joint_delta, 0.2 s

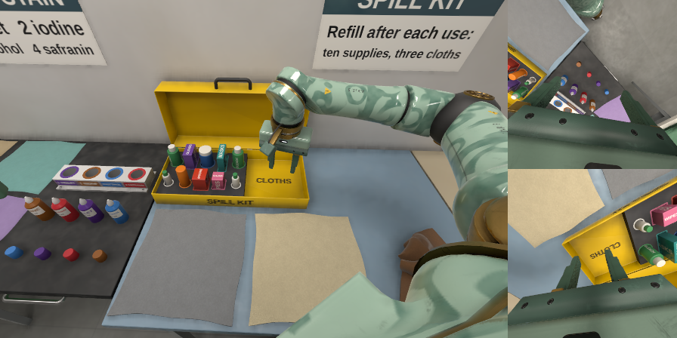R joints 73 63 -71 114 -142 115 -120, 433 -319 159, 5 -6 -100, 76 66 0, 45. L joints 108 43 -87 95 145 -126 98, 485 226 319, 0 0 -100, 0 100 0, 110. Torso joints 381. Base. Head -31 46. Camera 121 -42 569, 59 -36 -72, -52 -85 0

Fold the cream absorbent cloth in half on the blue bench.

R499502501501501499500500 L501500499502500500502500 B480490438
